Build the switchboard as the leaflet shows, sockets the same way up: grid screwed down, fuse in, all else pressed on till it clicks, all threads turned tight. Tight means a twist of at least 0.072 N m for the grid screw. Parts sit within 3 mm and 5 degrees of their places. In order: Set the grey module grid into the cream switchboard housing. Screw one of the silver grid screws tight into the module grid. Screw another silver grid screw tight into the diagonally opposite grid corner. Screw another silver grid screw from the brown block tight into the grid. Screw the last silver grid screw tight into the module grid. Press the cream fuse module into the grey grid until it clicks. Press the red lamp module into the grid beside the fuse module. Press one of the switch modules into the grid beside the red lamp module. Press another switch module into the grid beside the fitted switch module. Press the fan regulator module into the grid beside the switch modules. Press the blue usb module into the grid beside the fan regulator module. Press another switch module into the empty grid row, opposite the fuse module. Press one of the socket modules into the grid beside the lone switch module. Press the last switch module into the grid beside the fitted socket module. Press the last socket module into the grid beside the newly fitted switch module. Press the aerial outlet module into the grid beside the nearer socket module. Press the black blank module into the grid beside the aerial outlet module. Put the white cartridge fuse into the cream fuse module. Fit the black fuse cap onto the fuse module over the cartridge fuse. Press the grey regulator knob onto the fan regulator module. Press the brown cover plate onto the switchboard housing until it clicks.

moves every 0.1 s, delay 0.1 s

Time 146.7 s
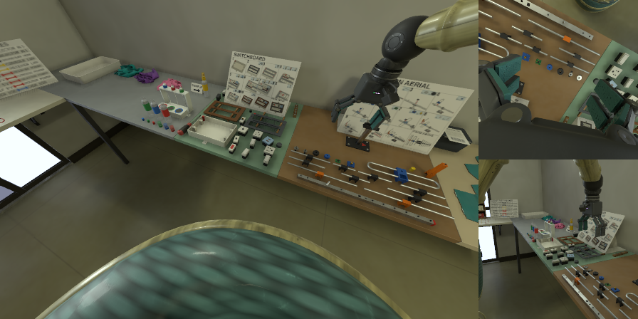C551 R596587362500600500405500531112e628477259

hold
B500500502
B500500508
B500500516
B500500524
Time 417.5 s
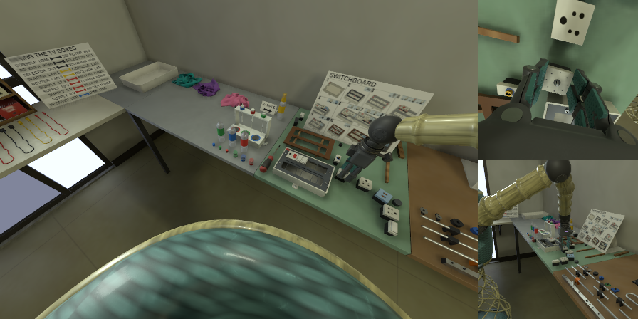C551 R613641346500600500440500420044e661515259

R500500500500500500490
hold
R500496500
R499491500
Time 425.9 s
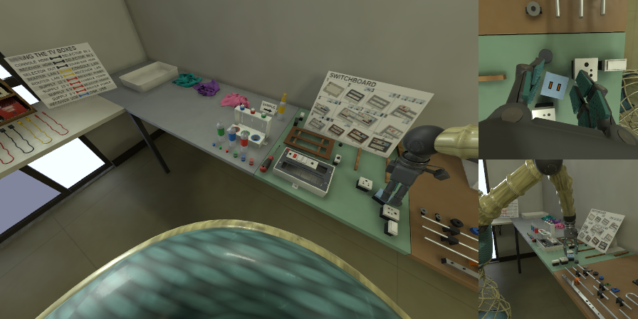C551 R643636319519595476422500438056e662508243

R499505500
R500506500
R500505501
R500503500
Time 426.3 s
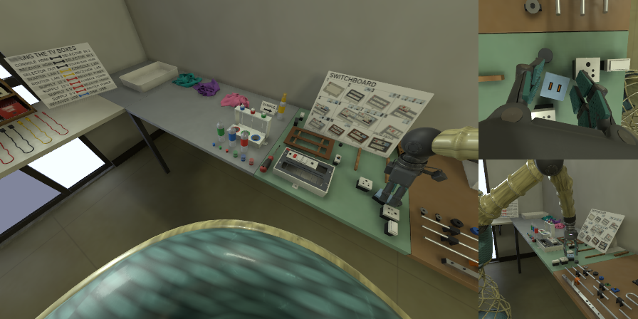C551 R643639319519595476422500438056e662509244

R499501500
hold
hold
R500499500500500500460
R500499500500500500460
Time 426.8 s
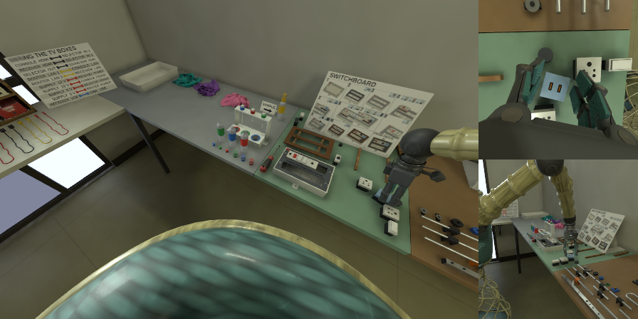C551 R642639319519595476422500438056e662509244

R499500500500500500460
R499500500500500500490
R499500500500500500490
R500500500500500500490
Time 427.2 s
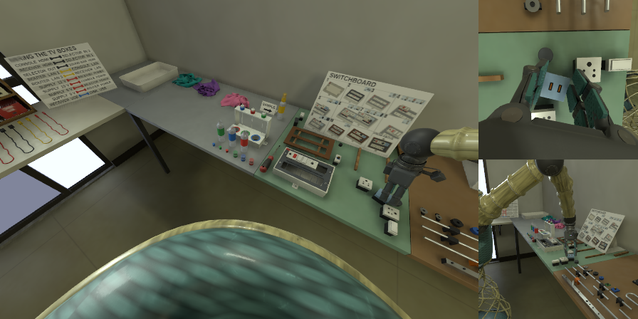C551 R642639319519595476422500438043e662509244

R500499500
R500494500
R498488500e499497494
R494478503500499500500e497493493
R488472507500498500500e493488497
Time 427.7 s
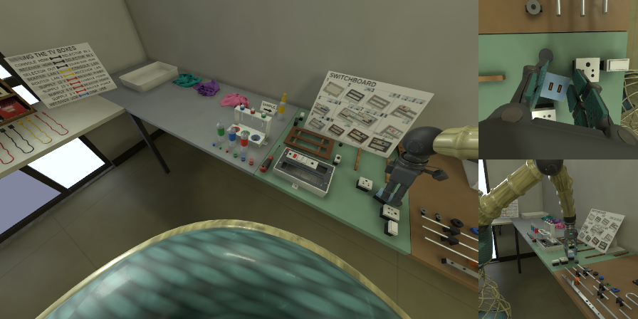C551 R642635319519595476422500438043e661507242

R476476515500496499500e487485512
R464484522500494499500e483485528
R456490527499492499500e479485539
R453493529500491500500e476487542
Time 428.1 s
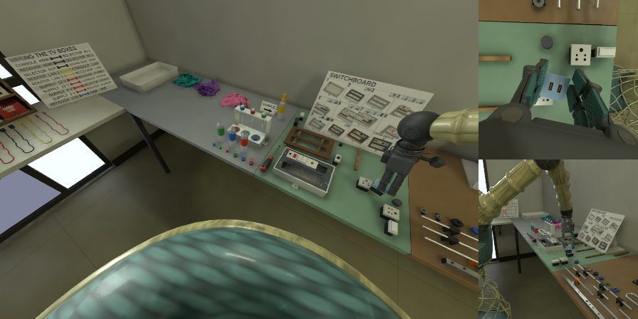C551 R631626327522595477427501432043e654500252

R451494530500491500500e474489543
R451493530500491500500e473491542
R450494531501491500500e472492541
R452494530501491500500e472494538
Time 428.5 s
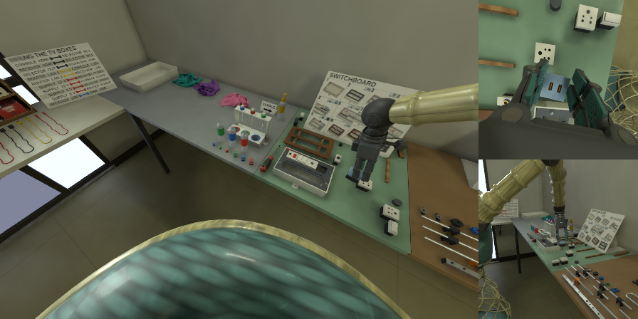C551 R610623340526594480437501423043e642496271

R459495525500492500500e475496532
R468497520500494500500e480498525
R479503513501496500500e488501518
R489508506e494503512
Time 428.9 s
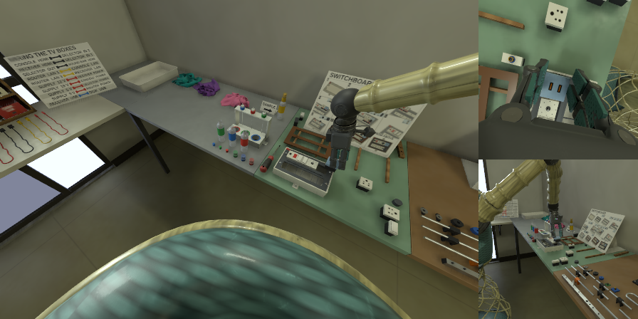C551 R594622350529594483445502416043e632494283

R496511502
R499510501
R500506500
hold
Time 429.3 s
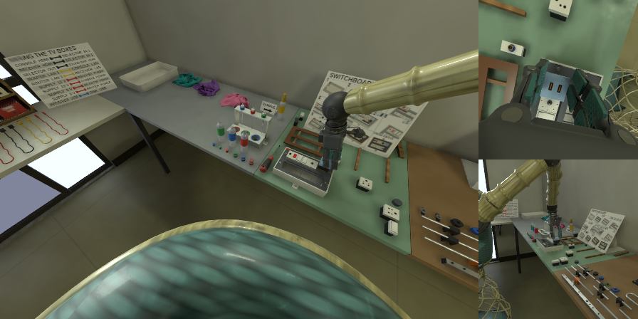C551 R592626351529594484446502416043e632496286

hold
hold
R500503500
R500506500500499500500
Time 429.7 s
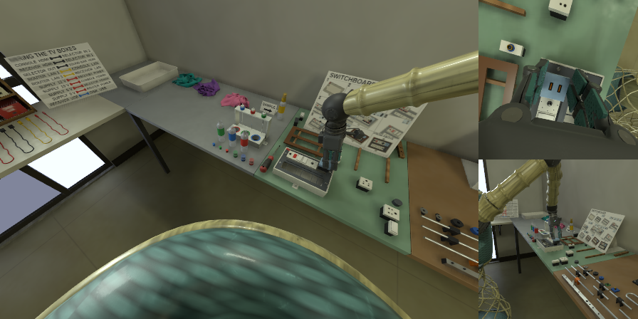C551 R592627351529594484446502416043e632496286

R500507500
R499506500
R499505499
R499503499
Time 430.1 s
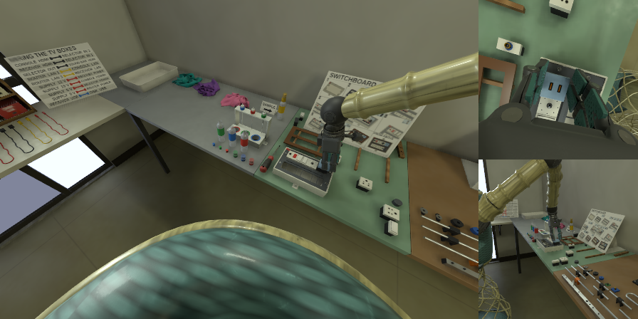C551 R592630351529594484447502416043e631497288

R498501500
R498501500
R498501500
R499501500500500501500
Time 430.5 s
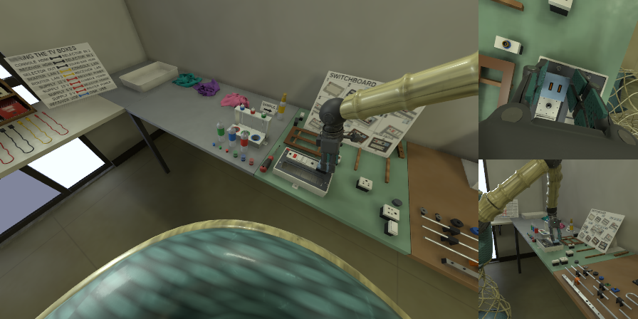C551 R591630351529594484447502416043e631497288

R501502500
R501502500500500502500
R501501500
R500500500
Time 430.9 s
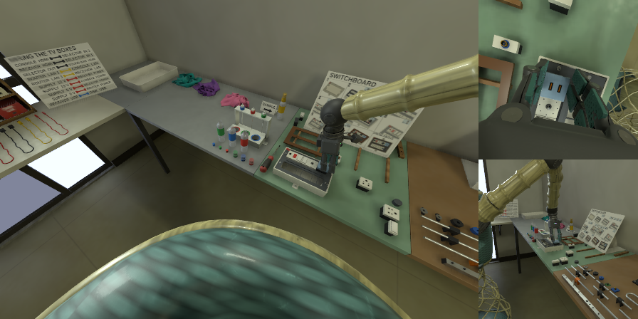C551 R592631351527595484446501416043e632498288

hold
hold
R500504500499500501500
R500508500e506509503
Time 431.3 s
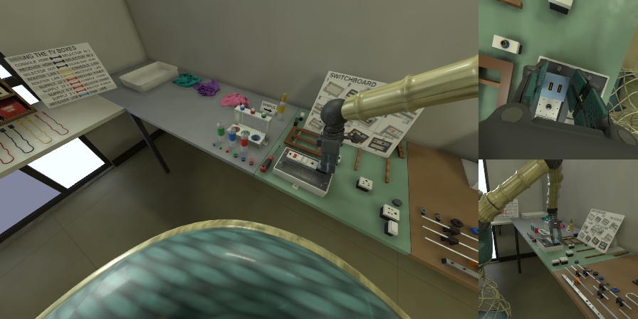C551 R592632351527595483446500416043e633499288

R500510500500500501500e505509504
R500510500
R500508500
R500508500
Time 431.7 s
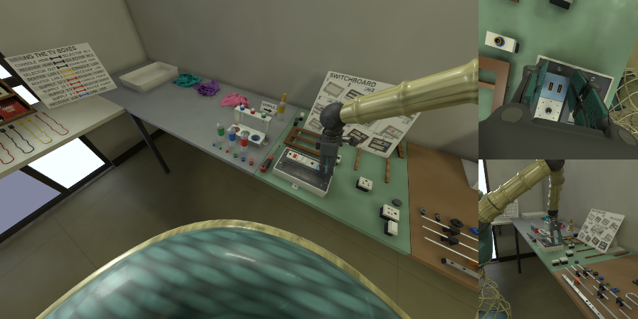C551 R592636351526595484446500416043e634502290

R500509500
R500510500
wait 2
R500504500
R500499500
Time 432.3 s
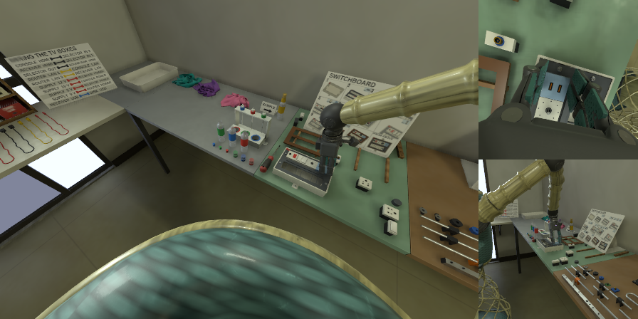C551 R592636351525595484446500416043e634502290

R500498500
hold
hold
R500498500500500500510
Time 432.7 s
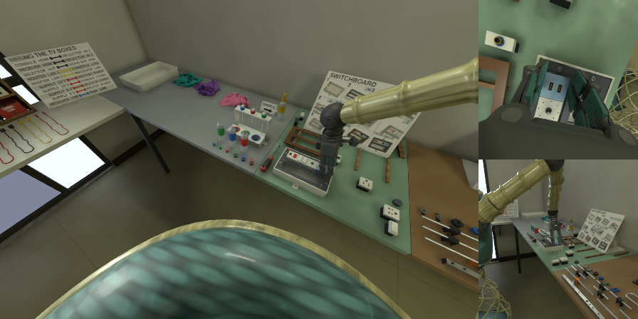C551 R592635351526595483446500416043e633501289

R500498499500500500507
hold
hold
R499500501
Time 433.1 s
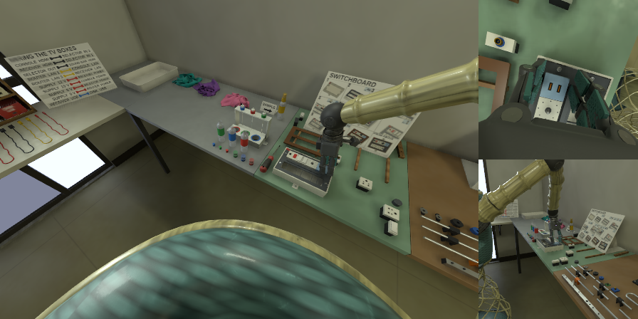C551 R592635351526595484446500416051e634501289

hold
R499496500
R500490500
R500479502500502500500e502493490
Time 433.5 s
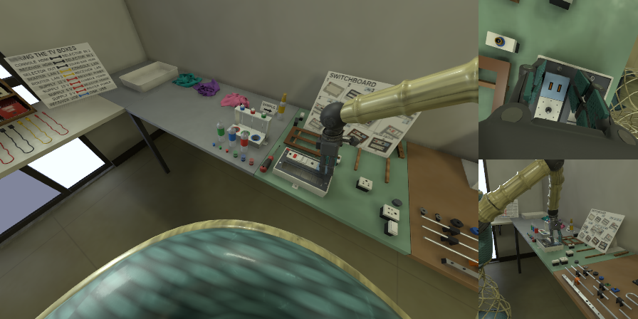C551 R592634351526595483446500416051e633500288

R499467505500505500500e502490486
R499463515501513501500
R499467530502524502500
R498479544502535503500e489502515
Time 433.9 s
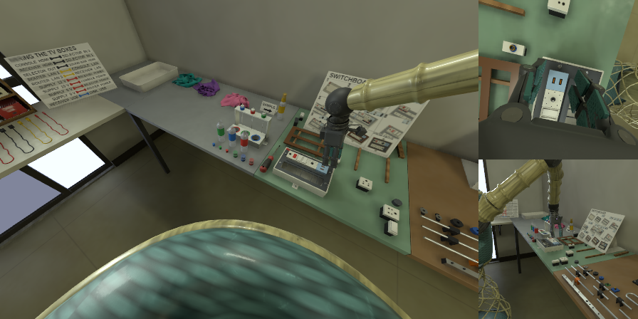C551 R592620356522596481435500424051e632496285

R498491554503543503500e487510525
R498498559504548502500e484512530
R498500560505549501500e482512530
R497501560506549500500e481511529
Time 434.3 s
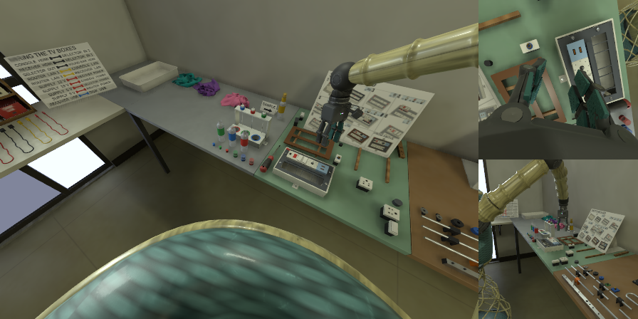C551 R591616379505597477402500479051e625500296

R497501560506549499500
R498501561506549499500
R498501561506549498500e471509529
R499501561505549496500e467510529
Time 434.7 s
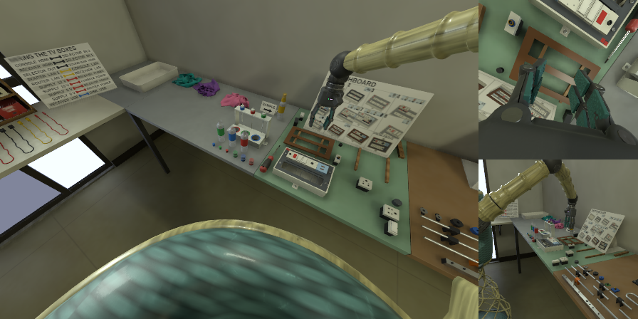C551 R590616405492599486413500550051e614504309

R499501560504549495500e462512531
R498501560504549495500e458516533
R499501560503549494500e455522535
R499504559502548494500e455531537
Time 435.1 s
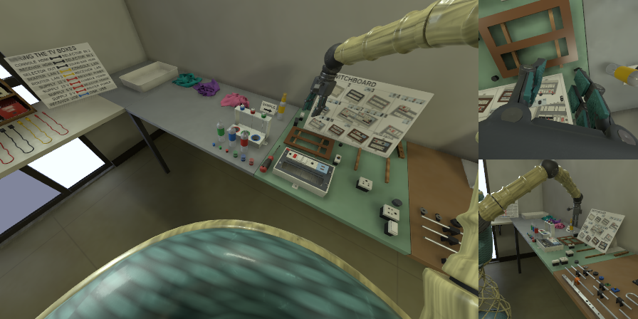C551 R590616430493600496469501595051e597512324

R499509558501546494500e457544538
R499520548500539495500
R499534534500528496500
R500539520501517497500
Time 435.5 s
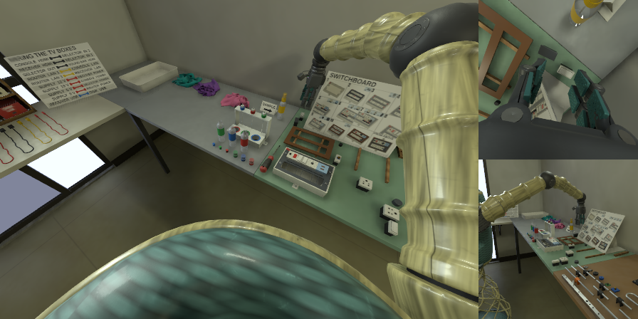C551 R590621452498600498530502595051e582534339

R501536508
R501527502501502499500
R500519499
R500510500
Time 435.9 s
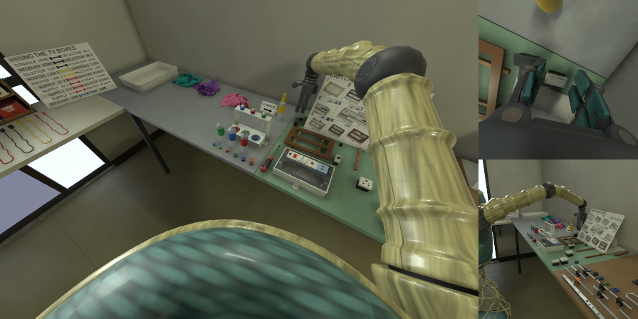C551 R589635456500600499540501591051e580542342

R500504499
hold
hold
R501500500
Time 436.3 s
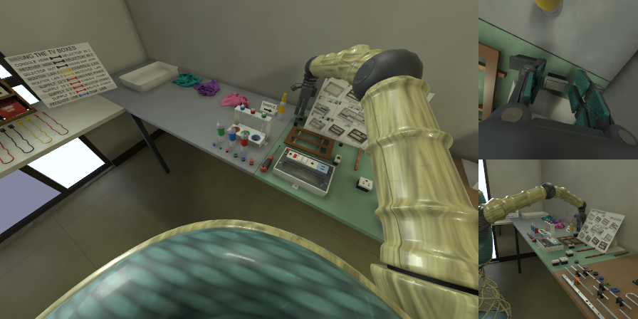C551 R589636456500600499540501592051e580542342

R501502500
R500506500
R499509500
R500510500
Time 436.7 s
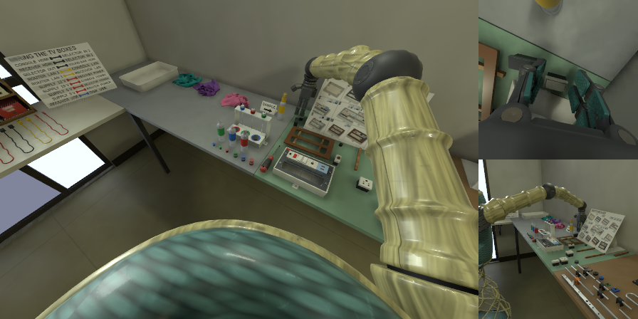C551 R590638456500600499540501592051e580544343

R501507500
hold
hold
R499499500
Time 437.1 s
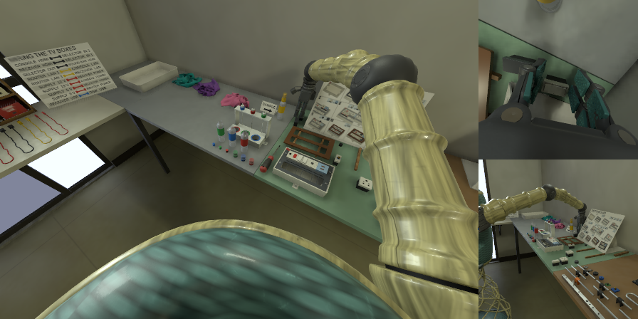C551 R590641456500600499540501592051e580545343

hold
R500500500500500499460
R500500500500500499460
R500499500500500500460
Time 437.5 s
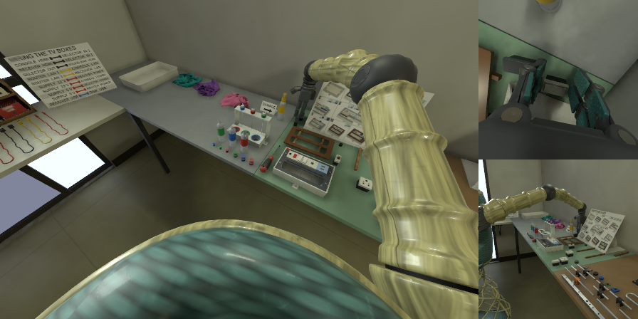C551 R590641456501600499540500592044e580545343

R500499500500500500490
R500500500500500500490
R499500500500500500490
R500496500
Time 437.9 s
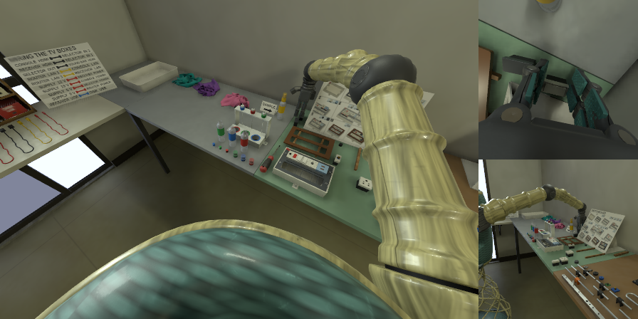C551 R590641456501600499540500592044e580545343

R500490500
R498482496501496500500
R494474491501491500500
R489474483500482500500e508464487
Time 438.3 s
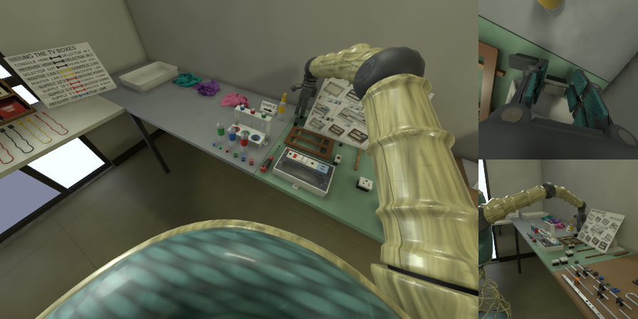C551 R589634455501600500534499594044e580537341

R484484475500471501500
R479495467500462501500
R475498462499456501500
R472498459499453501500e518468479
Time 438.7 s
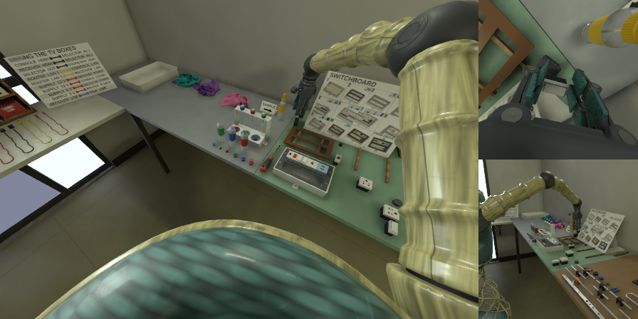C551 R580630442500600501482499598044e585520333

R473499458499453501500e522474479
R474499456499452501500e524478479
R475499454499452501500
R477497450498453501500
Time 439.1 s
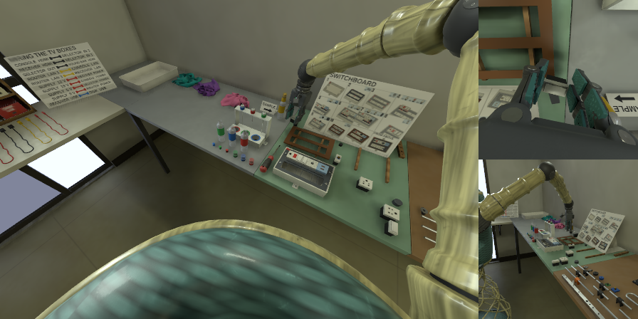C551 R569629423499600500422499562044e595509323

R481496445498454501500
R484495441498455501500e531483473
R487494439498457501500e533486472
R489494440498459501500e530487472
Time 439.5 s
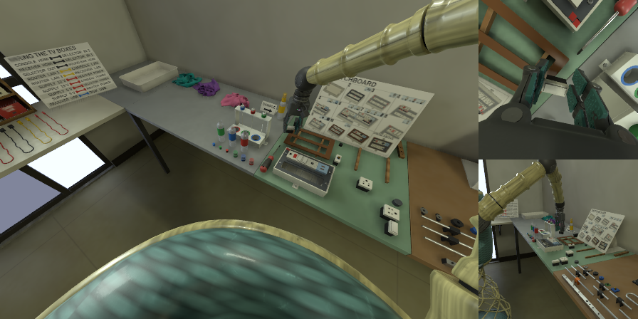C551 R561628398499600498400499500044e606501311

R490494440498460500500e527488473
R490494440498460500500e525490474
R490494440498460499500e523492475
R491495445498463499500
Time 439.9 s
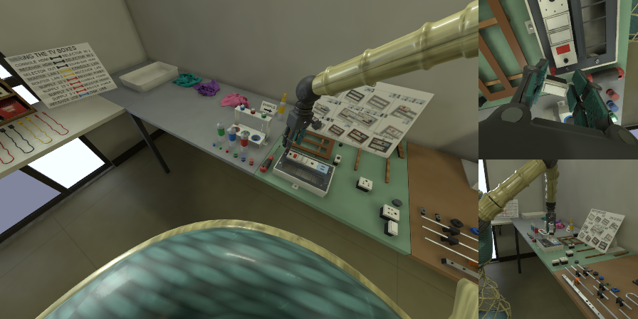C551 R557625372501600497418499443044e617495299

R492496453498468500500
R494500465498476500500
R496506478498485500500
R498510489499493500500e504506503
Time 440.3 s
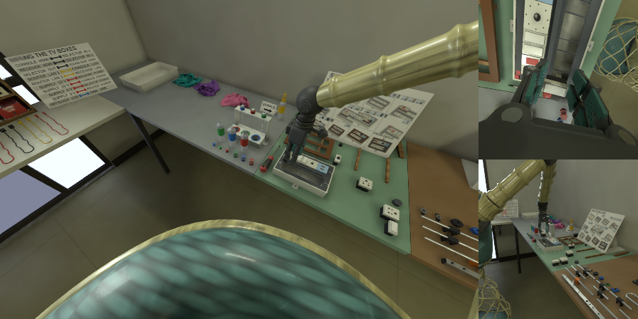C551 R554625357503600496444499417044e622494294

R499512496e502507506
R500509499e499504505
Re499502502
hold
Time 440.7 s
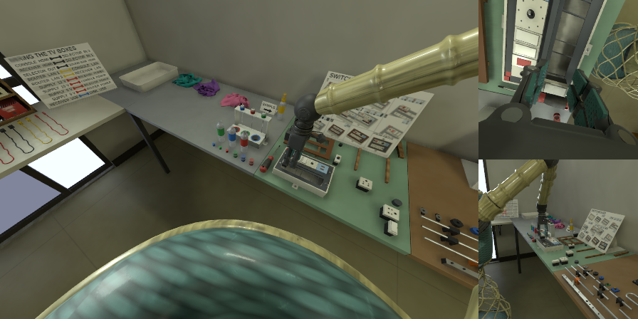C551 R554629355503600496446498416044e622495295

hold
hold
R499504501500500499500
R498507501
R499508501
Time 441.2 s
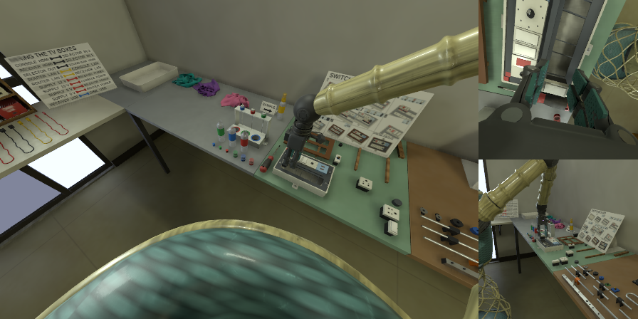C551 R554630356504600496446499416044e621496297

R500506500
R500504500
R500503501
R499502502
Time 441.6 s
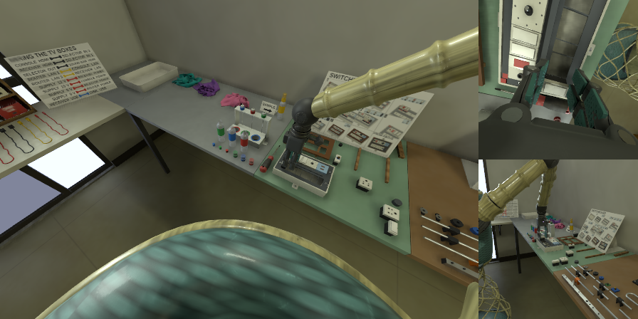C551 R554632356504600496446499416044e620496298

R499502503
R499503503
R500502501
R500502499502500501500
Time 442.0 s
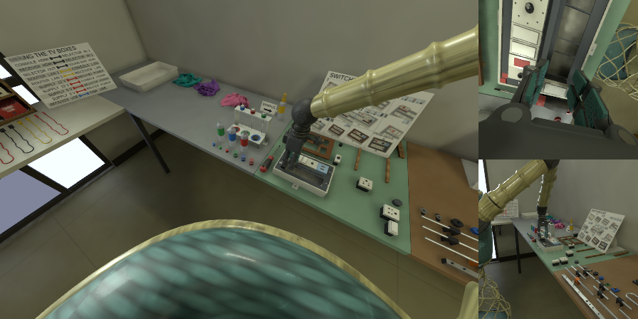C551 R553633356504600496446498416044e620497299

R501503499503500501500
R500502499502500501500
R500500500
hold
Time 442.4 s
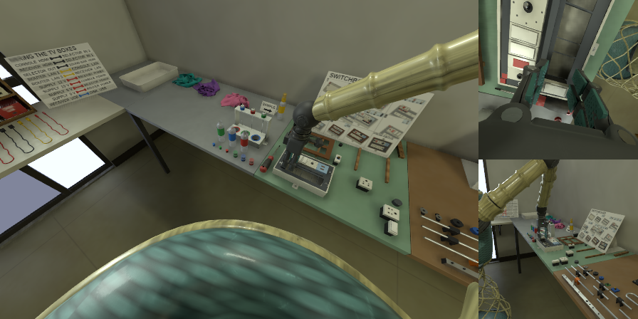C551 R554634356502600499446500416044e621497298

hold
R500504499501500501500
R500508499502500501500e503505502
R500511500
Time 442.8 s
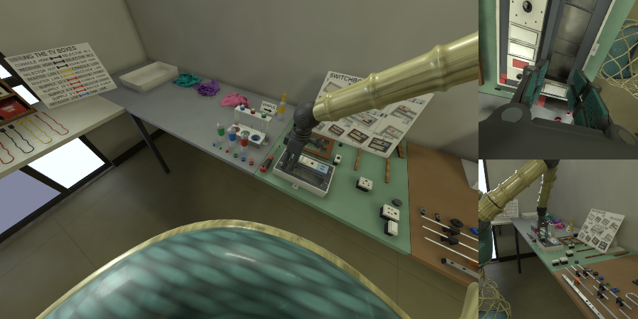C551 R554635356501600500446501416044e622497298

R500511500
R500510500
R500511500
R500509500
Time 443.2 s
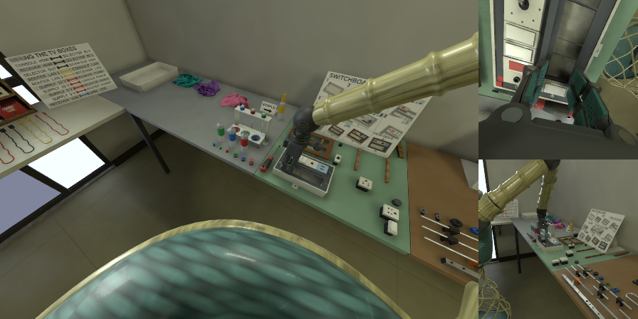C551 R554638356501600501446502416044e621498299

R500508500
hold
hold
R500504500
R500500500
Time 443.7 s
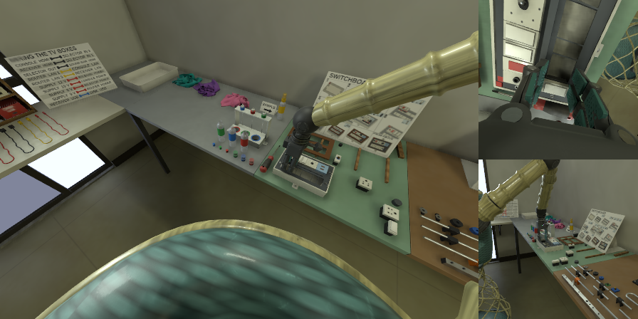C551 R554637356502600501446502416044e621498299

R500499500
hold
hold
R500499500499500500512
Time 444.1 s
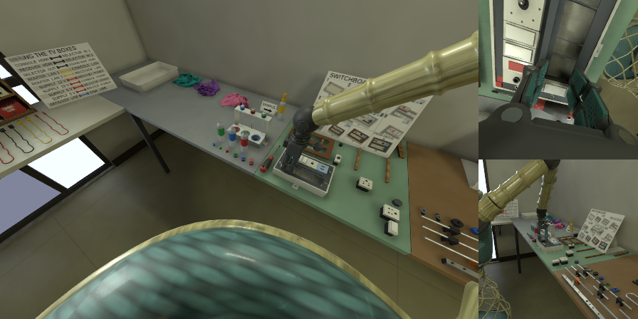C551 R554637356501600500446501416044e621498299

hold
hold
hold
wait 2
R500497500
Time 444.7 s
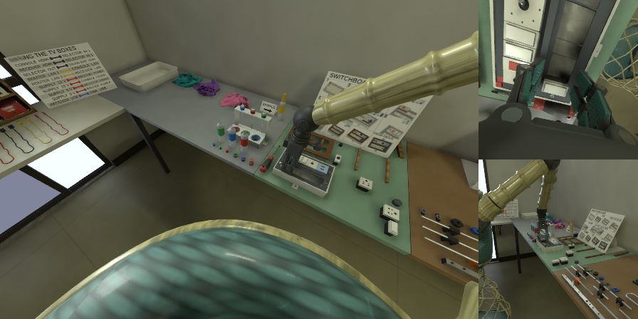C551 R554637356501600500446500416056e621498299

R500491500
R505489496500503500500
R513492491500508500500e511494484
R525495484500514500500e516493477
